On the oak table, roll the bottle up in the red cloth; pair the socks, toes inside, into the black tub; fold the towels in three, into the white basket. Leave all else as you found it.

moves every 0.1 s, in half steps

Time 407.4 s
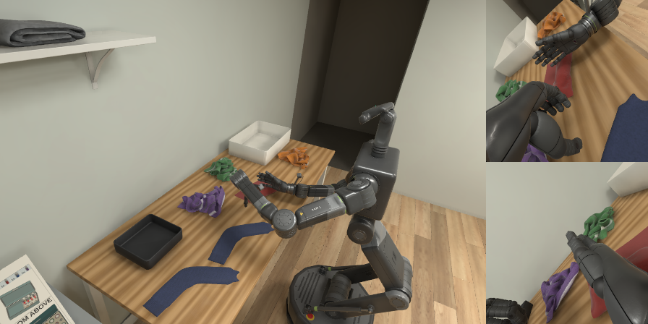C530 R541730584409498458458497591030t556604574i527643597m504653602r482645597l460623585e669743602 L520729545500600500459500409054t515488624i521419625m504418625r487418622l472416610e553693465

R502514500
R502516502
R502518502
R502514500
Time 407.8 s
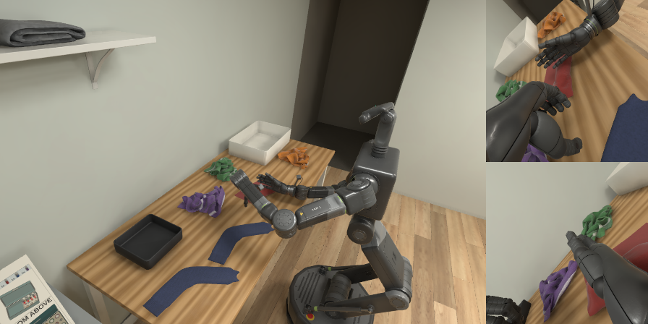C530 R541733584409498458458497591030t556604574i527643597m504653602r482645597l460623585e670744600 L520729545500600500459500409054t515488624i521419625m504418625r487418622l472416610e553693465

R504512500
hold
hold
R502498500
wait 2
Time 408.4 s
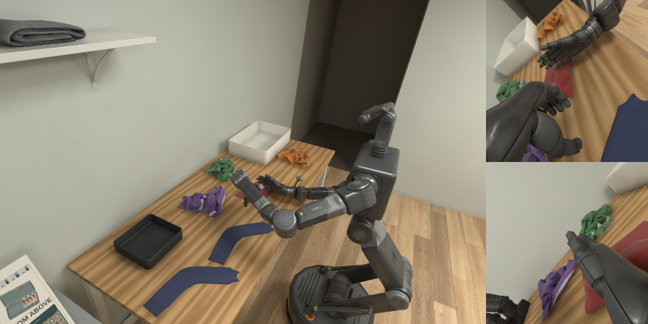C530 R542735584409498458458497591030t556604574i527643597m504653602r482645597l460623585e670744599 L520729545500600500459500409054t515488624i521419625m504418625r487418622l472416610e553693465

R502500502
R502502502
R502504502
R502504500
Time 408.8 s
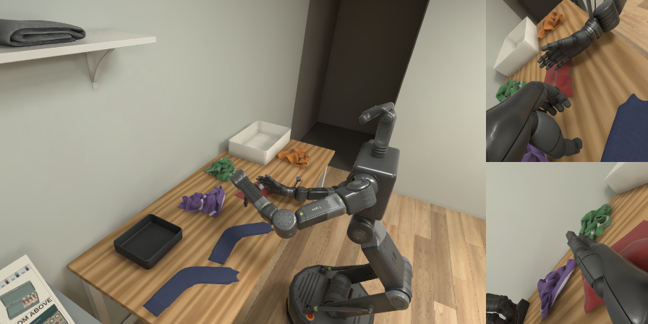C530 R541736584409498458458497591030t556604574i527643597m504653602r482645597l460623585e670744599 L520729545500600500459500409054t515488624i521419625m504418625r487418622l472416610e553693465

hold
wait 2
R502500502
R502502502
R502502504
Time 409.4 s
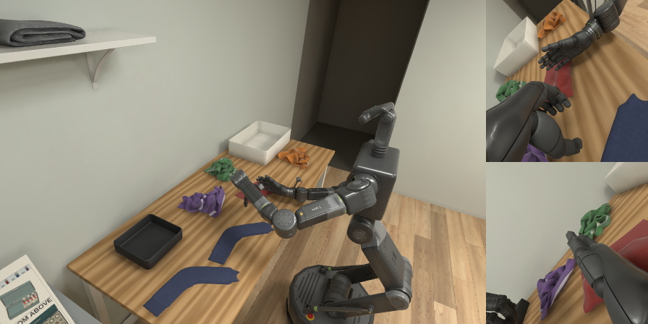C530 R541736584409498458458497591030t556604574i527643597m504653602r482645597l460623585e670744599 L520729545500600500459500409054t515488624i521419625m504418625r487418622l472416610e553693465

R500502504
R498500506
R496498508
R494498512
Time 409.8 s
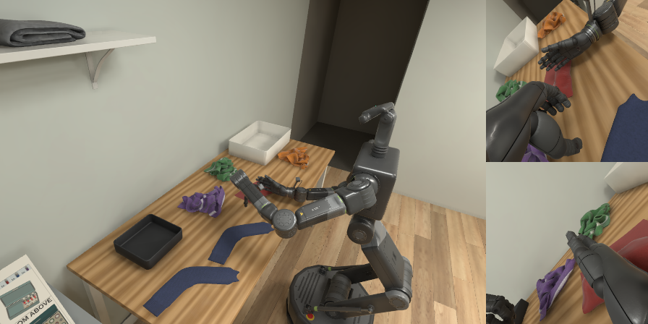C530 R541737585409498458458497591030t556604574i527643597m504653602r482645597l460623585e670744599 L520729545500600500459500409054t515488624i521419625m504418625r487418622l472416610e553693465

R490498514l500500499
R486498518
R482498520
R481498524l499500499
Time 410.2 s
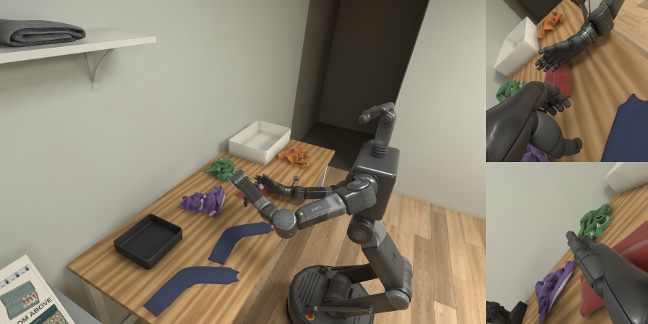C530 R538737588409498458458497591030t556604574i527643597m504653602r482645597l461623585e667743600 L520729545500600500459500409054t515488624i521419625m504418625r487418622l472416610e553693465

R481498526
R479498528l499500500e482496496
R477498529l499500501e480498492
R477498529l500500501e478498490
